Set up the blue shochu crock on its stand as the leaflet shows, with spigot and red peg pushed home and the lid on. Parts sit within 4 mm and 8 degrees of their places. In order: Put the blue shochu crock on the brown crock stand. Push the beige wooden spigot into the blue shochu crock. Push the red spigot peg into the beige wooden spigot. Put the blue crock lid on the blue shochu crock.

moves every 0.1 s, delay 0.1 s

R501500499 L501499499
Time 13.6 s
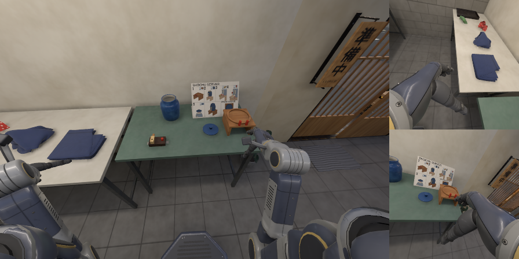C546 R559614337483593534535473590096t515488623i521606624m504606625r487607622l472604602e556635249 L369610307495574567593479530096t515512623i521394624m504394625r487393622l472396602e421630241

B502499499
B507498497
B515496494
B522494491
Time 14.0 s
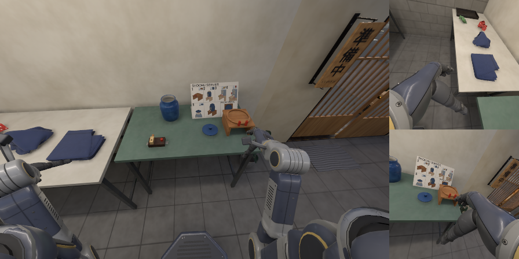C546 R560614338483592534535473590096t515488623i521606624m504606625r487607622l472604602e556635250 L369610307495574567593479530096t515512623i521394624m504394625r487393622l472396602e421630241

B529491488
B536489486
B541488484
B546486482
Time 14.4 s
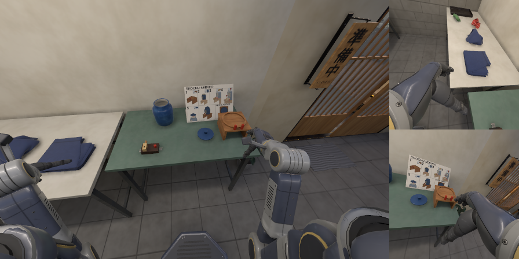C546 R560614338483593534535473590096t515488623i521606624m504606625r487607622l472604602e555635248 L369610307495574567593479530096t515512623i521394624m504394625r487393622l472396602e421630239

B550484479
B554483478
B557483477
B559482476
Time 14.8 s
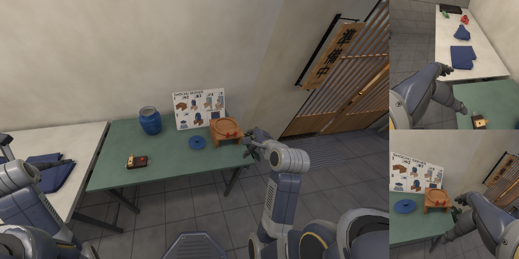C546 R560614338483593534535473590096t515488623i521606624m504606625r487607622l472604602e555635247 L369610307495574567593479530096t515512623i521394624m504394625r487393622l472396602e421630237

B560482475
B560482476
R501499498 L501499498 B559482476
B557482477
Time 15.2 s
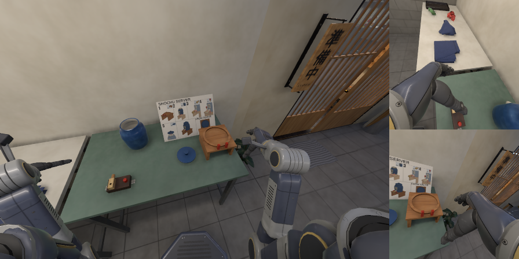C546 R560614337483593534535474590096t515488623i521606624m504606625r487607622l472604602e555635246 L369610307495574567593479530096t515512623i521394624m504394625r487393622l472396602e420630236

B555483478
B552484479
B547485480
B542487483
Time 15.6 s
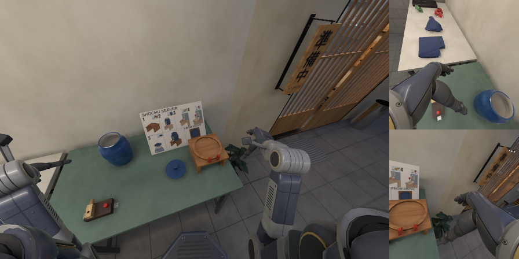C546 R559614337483593534535474590096t515488623i521606624m504606625r487607622l472604602e555635246 L369610306495574567593479530096t515512623i521394624m504394625r487393622l472396602e420630237

B537489485
B530491488
B523493490
B517495493
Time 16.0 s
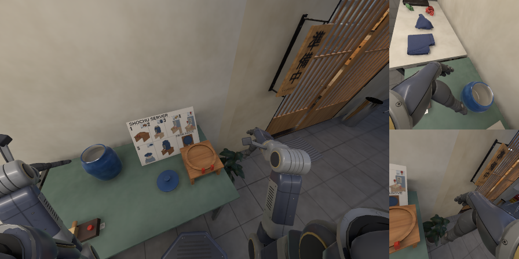C546 R559614337483593534535474590096t515488623i521606624m504606625r487607622l472604602e555635247 L369610306495574567593479530096t515512623i521394624m504394625r487393622l472396602e421630238

B510497496
hold
hold
hold
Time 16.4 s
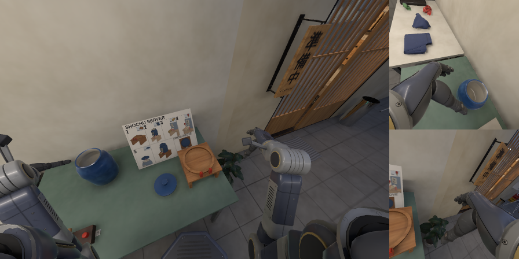C546 R559614337483593534535474590096t515488623i521606624m504606625r487607622l472604602e555635248 L369610306495574567593479530096t515512623i521394624m504394625r487393622l472396602e421630240

hold
hold
hold
L501499499t500502499i500497498m500499499
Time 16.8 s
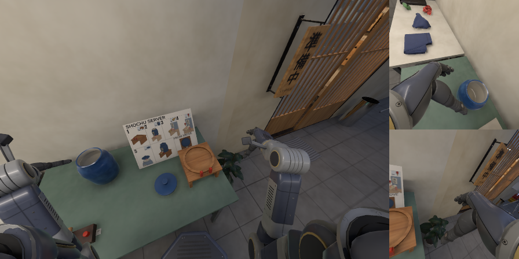C546 R560614338483593534535474590096t515488623i521606624m504606625r487607622l472604602e556635249 L369610307495574567593479530096t515512623i521394624m504394625r487393622l472396602e421630241

Lt500509496i500489495m500493497r500497498l500499499
Lt500517490i500481488m500485491r500489494l499493495
Lt499519487i500479486m500483489r500485491l499489492
Lt499515488i500486489m500484487r500484489l498481484
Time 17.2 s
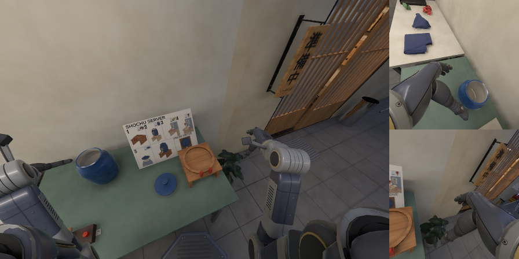C546 R560614337483593534535473590096t515488623i521606624m504606625r487607622l472604602e556635249 L369610306495574567593479530096t515524617i521382618m504384620r487387618l472394601e421630241

Lt499509492i500492492m500489491
Lr500494494l499492492
Lm500497498r500494494l499496495
Lt501501499r500495496l499496495
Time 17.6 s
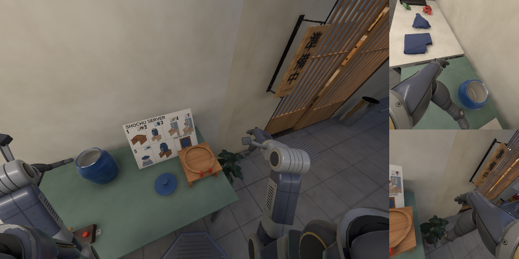C546 R560614337483593534535474590096t515488623i521606624m504606625r487607622l472604602e556635249 L369610306495574567593479530096t514536607i521371608m504370609r487373608l470378587e421630241

Ll499497496
Ri501500500m501500500r500484501l500495502
Ri502500500r500456492l502471507
Rm502500500r502438465l506442491
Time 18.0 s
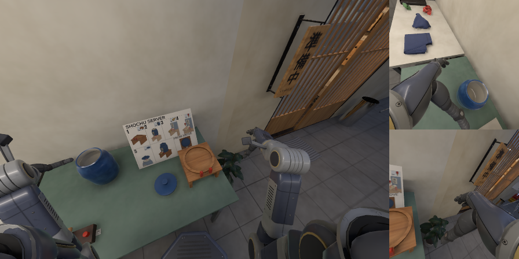C546 R560614337483593534535474590096t515488623i522605624m504606625r487597623l472601604e556635249 L369610306495574567593479530096t515537606i521370607m504370609r487369605l470376585e421630241

Ri502500500r503452448l507441463
Rr503478457l505466455
Rl501492466
Rl500500489
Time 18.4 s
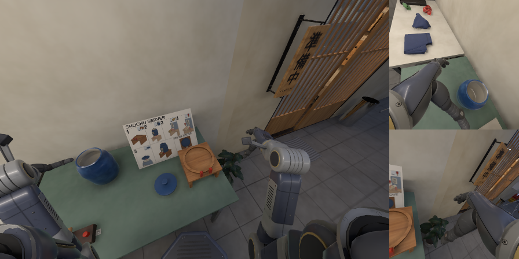C546 R560614337483593534535474590096t515488623i524605624m506606625r490540572l479538568e556635249 L369610306495574567593479530096t515537606i521370607m504370609r487369605l470376585e421630241

Rr500500496l501500495
Rl500501498 L499503505498500500500
L496507513496501501500
L494510522492502501500
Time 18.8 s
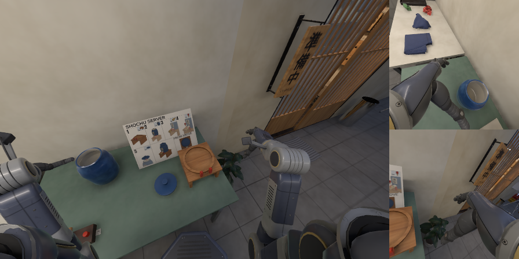C546 R559614337483593534535473590096t515488623i524605624m506606625r491540567l479539560e556635249 L369611308495575565593480530096t515537606i521370607m504370608r487369605l470376585e421630241

L492512527487503501500
L493511528485504501500
L494509526484504501500
L496506524484504501500e474479522
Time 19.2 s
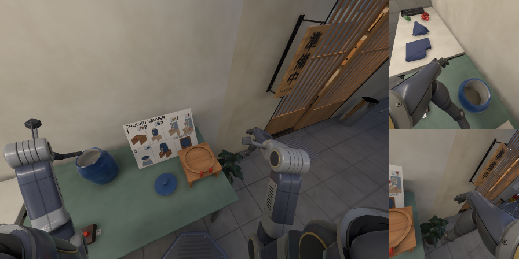C546 R560614337483593534535474590096t515488623i524605624m506606625r490540567l478539560e556635249 L366617319497587550595487529096t515537606i521370607m504370608r487369605l470376585e412625247

L497504522484504501500
L497503522484504501500
L498503523484505501500
L498504525484505500500
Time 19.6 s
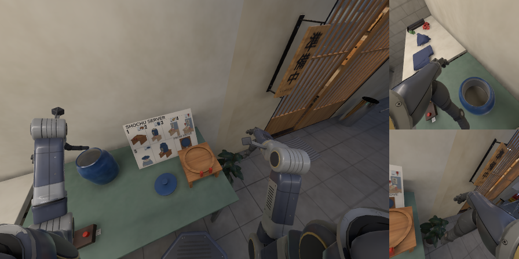C546 R560614337483593534535473590096t515488623i524605624m506606625r490540567l478539560e556635249 L364620329498596526597495525096t515537606i521370607m504370608r487369605l470376585e402616258

L498506527484505499500
L499512527485504499500
L500519525487504500500
L500525516492503500500
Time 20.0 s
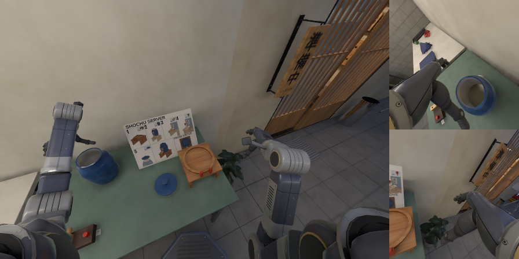C546 R560614337483593534535473590096t515488623i524605624m506606625r490540567l478539560e556635249 L363625340501600502598499519096t515537606i521370607m504370608r487369605l470376584e399606271

L500528506496501500500e504502503
L501525500e503505497
L501519498
L501511498
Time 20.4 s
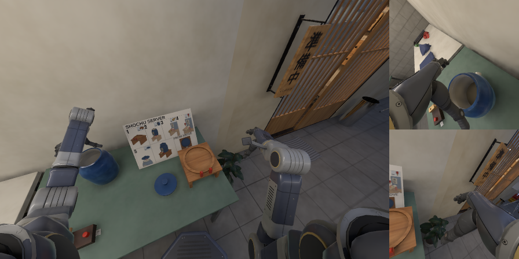C546 R560614337483593534535473590096t515488623i524605624m506606625r490540567l478539560e556635249 L363636343501600496598500517096t515537606i521370607m504370608r487369605l470376584e400605275

hold
hold
hold
hold
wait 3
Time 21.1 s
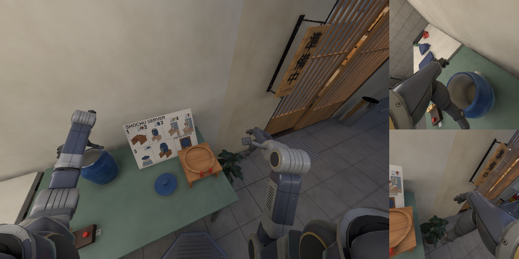C546 R560614337483593534535473590096t515488623i524605624m506606625r490540567l478539560e556635249 L362638343501600496598500517096t515537606i521370607m504370608r487369605l470376584e401606274

L501498498
hold
hold
L501509498t500497502i500503502m500503502r500503503l501503504
L502518497t500495505i500505505m500506505r500506505l502505506
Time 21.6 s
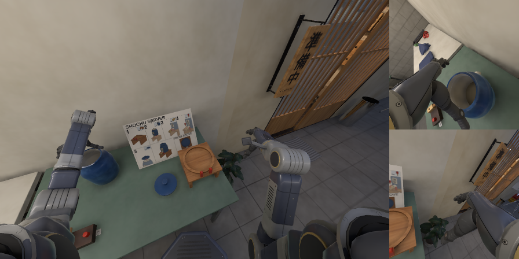C546 R560614337483593534535474590096t515488623i524605624m506606625r490540567l478539560e556635249 L362638343501600496598500517096t515537606i521370607m504370609r487369605l470376584e401606274

L502521498500501500500r500506505
L501519499i500505504m500505504r500506505l501505505
L501515499t500497502i500507505m500505504r500506504l501505505
L501510499t500497502i500507505m500505504r500506504l501505504
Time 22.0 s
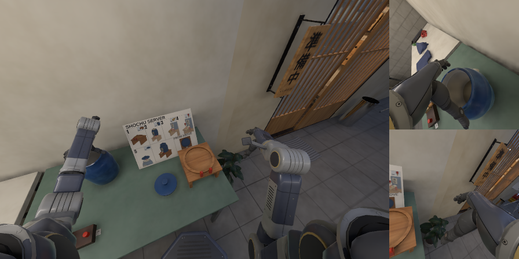C546 R560614337483593534535474590096t515488623i524605624m506606625r490540567l478539560e556635249 L363648343501600496599500516096t515532611i521376613m504376614r487376611l471382592e403610272

L501505499t500497502m500505504r500506504l500504504
Lt500497502i500505504m500505504l500505504
L501500499t500497502i500505504m500505504r500504503l500504504
Lt500496503i500506504m500506504r500505503l500505503
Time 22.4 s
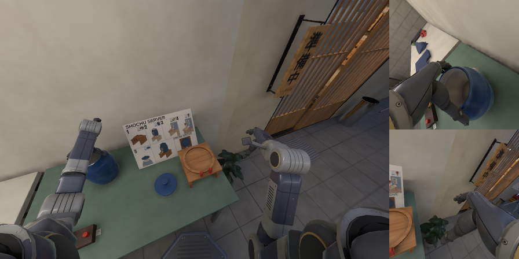C546 R560614337483593534535474590096t515488623i524605624m506606625r490540567l478539560e556635249 L363650343501600496599500517096t515527614i521383618m504382619r487383615l472388597e404610272

L501500499t500495503i500506503m500506503r500505503l500504503
L501501499t500495503i500503501m500506503r500505503l500508505
Lt500495503m500501500r500504503
L502502499i500503501m500501500r500505503l500501501
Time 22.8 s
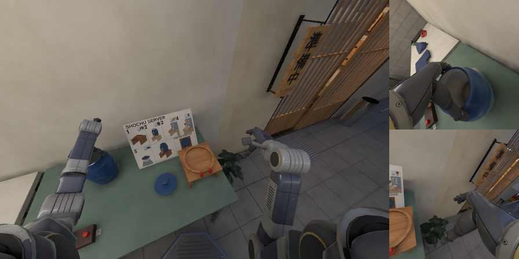C546 R560614337483593534535473590096t515488623i524605624m506606625r490540567l478539560e556635249 L362650343500600496599500517096t515522618i521386620m504387623r488389619l472397603e404611272

L502502499t500488504i500511504m500505501r500505502
L502503499t500474506i500519506m500511502
L501504499t500462506i499525507m500515503r500507502
L501505498t500465505i499525506m501516502
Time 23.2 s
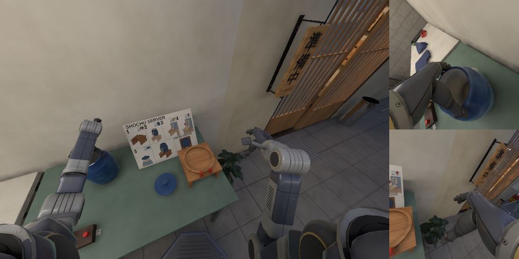C546 R559614337483593534535473590096t515488623i524605624m506606625r490540567l478539560e555635249 L362650343500600497599500517096t516517620i521387620m503387622r487391621l472397603e404611272

Lr501508502
L501506498t499467504
Lt498467504i499525506
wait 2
L500505498t497468504i499526507m502517503
hold
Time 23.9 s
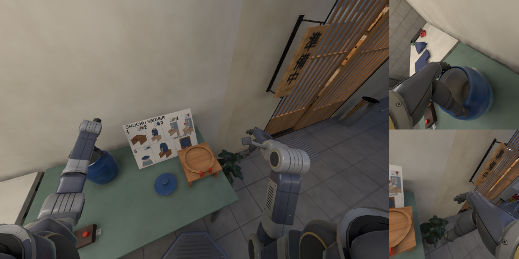C546 R559614337483593534535474590096t515488623i524605624m506606625r490540567l478539560e555635249 L362650343501600497599500516096t517516621i521387620m503386622r487390620l472397603e403611272

Lt496469504m502518503
L500505498
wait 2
L500499498t495469504i499527507r501509502
L500492498
L500481499500502501500
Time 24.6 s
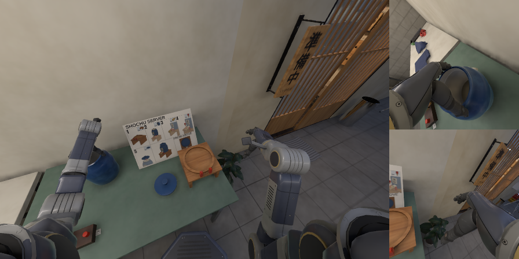C546 R560614337483593534535474590096t515488623i524605624m506606625r490540567l478539560e556635249 L363650343502600496599499517096t517516621i522387620m504386622r487390620l472397603e404611272

L501467498501504501500t494470504e491492499
L502452497501507501500
L505448495500511501500t502464503m500515503r500507502l499500500
L507453494500514500500t505466496i500522498m499518499r500505501l500507503
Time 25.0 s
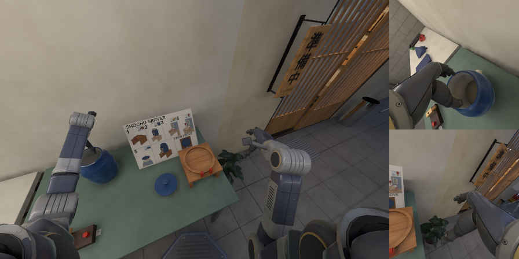C546 R560614337483593534535473590096t515488623i524605624m506606625r490540567l478539560e556635248 L364636342501600497600499508067t511490625i521412627m505403625r488399622l472397603e401608271

L506455495500514500500t503513499i501494498m499501500r499499499l500509505
L504472497500509500500t501510500i501495499m500505500r500501499l500505502
Lt500507500i500498499m500505500r500502499l500505502
Lt500500499i500503499m500505500r500504500
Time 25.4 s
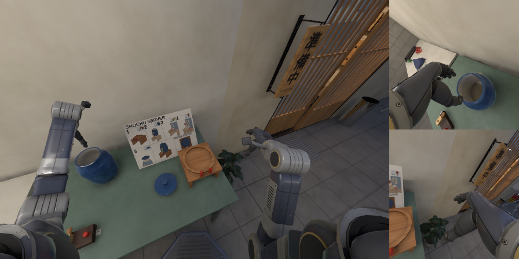C546 R560614337483593534535474590096t515488623i524605624m506606625r490540567l478539560e556635249 L365621341500600498600500492062t515488625i521412626m504410625r488401622l472406607e397605270

Lt500498500i500504500m500505500r500505500l500511502
Lt500498500i500505500m500505500r500505500l500507501
L501499499t500497500r500504500l500505500
L501499499t500498500i500505500m500505500r500505500l500504500
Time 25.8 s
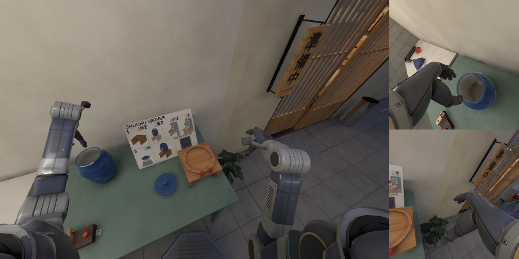C546 R560614337483593534535473590096t515488623i524605624m506606625r490540567l478539560e556635249 L365621341500600497600499492049t515483625i521420625m504419625r488407622l472416609e397605270

Lt500498500i500505500m500505500r500505500l500505500
Lt500498500i500505500m500505500r500505500l500505500
Lt500497500i500505500m500505500r500505500l500504500
Lt500497500i500505500m500505500r500505500l500505500
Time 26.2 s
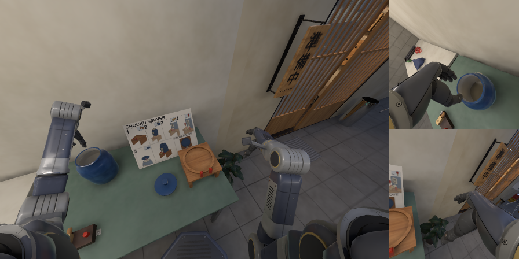C546 R560614337483593534535474590096t515488623i524605624m506606625r490540567l478539560e556635249 L365621341500600497600499492040t515481624i521426625m504425625r488412622l472421609e397605270

Lt500497500i500505500m500505500r500505500l500505500
Lt500496500i500505500m500505500r500505500l500505500
Lt500496500i500505500m500505500r500505500l500505500
Lt500496500i500505500m500505500r500505500l500505500
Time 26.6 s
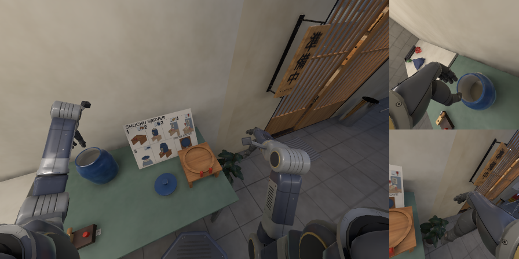C546 R560614337483593534535474590096t515488623i524605624m506606625r490540567l478539560e556635249 L365621341500600497600499492031t515477625i521432625m504431625r488419622l472427609e397605270

Lt500496500i500505500m500505500r500505500l500505500
Lt500496500i500505500m500505500r500505500l500505500
Lt500495500i500505500m500505500r500505500l500505500
Lt500495500i500505500m500505500r500505500l500505500
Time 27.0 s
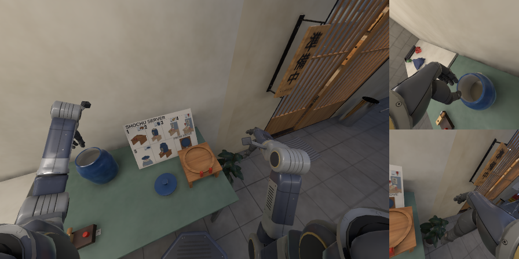C546 R560614337483593534535474590096t515488623i524605624m506606625r490540567l478539560e556635249 L365621341500600497600499492020t515473625i521438625m504437625r488425622l472433609e397605270

Lt500495500i500505500m500505500r500505500l500505500
Lt500495500i500505500m500505500r500505500l500506500
Lt500495500i500505500m500505500r500505500l500506500
Lt500495500i500506500m500505500r500505500l500506500
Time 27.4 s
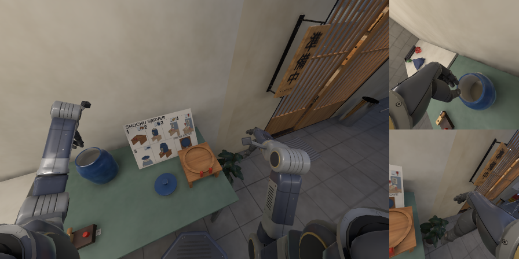C546 R560614337483593534535474590096t515488623i524605624m506606625r490540567l478539560e556635249 L365621341500600497600499492008t515467625i521444626m504443625r488431622l472440609e397605270

Lt500495500m500505500r500505500l501506500
Lt500502500i500496500m500494500r500506500l500497500
Lt500512500i500484500m500485501r500496500l500488500
Lt499521500i500476500m500476500r500486500l500479500
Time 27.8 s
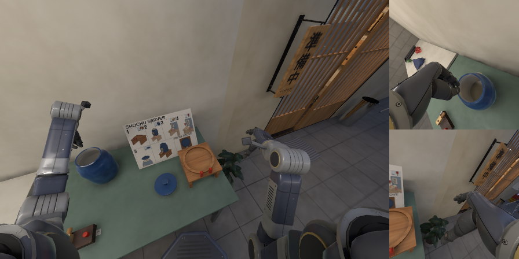C546 R560614337483593534535474590096t515488623i524605624m506606625r490540567l478539560e556635249 L365621341500600497600499492003t515464625i521447626m504444625r488437622l472443609e397605270

Lt500521501i500472500m500476500r500477500l499477501
Lt500527499i500478500m500476499r500480501l498474498
Lt500527499i500472499m500475500r500476500l500478496
Lt500526496i500477497m500475498r500474497l500478492
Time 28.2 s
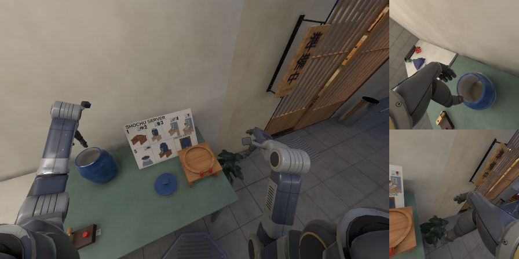C546 R560614337483593534535474590096t515488623i524605624m506606625r490540567l478539560e556635249 L365621341500600497600499492062t515492625i521415626m504414626r488414623l470413609e397605270

Lt500525493i500471490m500472492r500471491l501475485
Lt502524490i500471484m500472486r500475488l500477483
Lt501523486i500479487m500481488r500479487l499480482
Lt498515489i500490493r500488491
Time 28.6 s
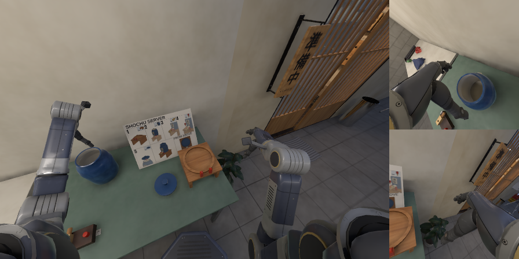C546 R560614337483593534535474590096t515488623i524605624m506606625r490540567l478539560e556635249 L365621341500600497600499492096t516524617i521379615m504379616r488380613l471383593e397605270

L500503500500498500500t498508491i500495494m500493494r500494494
L499509500500496500500i500496496r500496496l499498497
L497517502500493500500t500502498i500497497
L496523503500490501500
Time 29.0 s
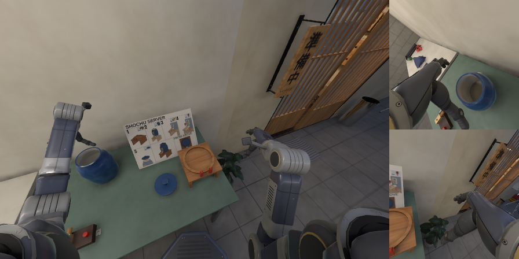C546 R560614337483593534535473590096t515488623i524605624m506606625r490540567l478539560e556635249 L364624341501600497600499497096t515536606i521371607m504370608r488370605l470376585e398605270

L495525503500489501500
L496524503500489500500
L496519502500491500500
L498513501500494501500
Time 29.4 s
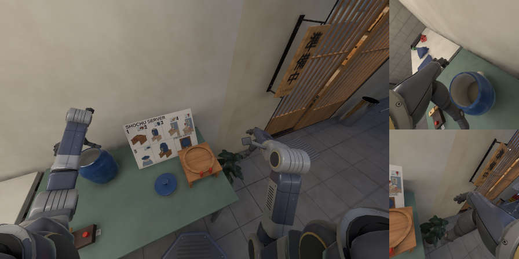C546 R560614337483593534535474590096t515488623i524605624m506606625r490540567l478539560e556635249 L362635343501600497599499513096t515537606i521370607m504370608r488369604l470377586e401607273

L499506499500497501500
L501501499
hold
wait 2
L501509500t500495505i500505505m500505505r500505505l502505506
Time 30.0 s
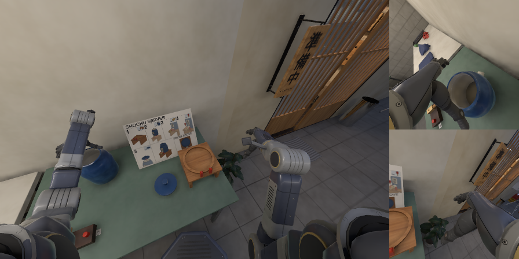C546 R560614337483593534535473590096t515488623i524605624m506606625r490540567l478539560e556635249 L361638343500600497599500517096t515537606i521370607m504370608r488369604l470377586e402607274

L500520500
L501523500500500499500i500505504m500505504r500505504l501505506
L501520499t500497502i500506504m500506504r500506504l500505505
L501515499t500497502i500506504m500505504r500506504l500505504e501502498
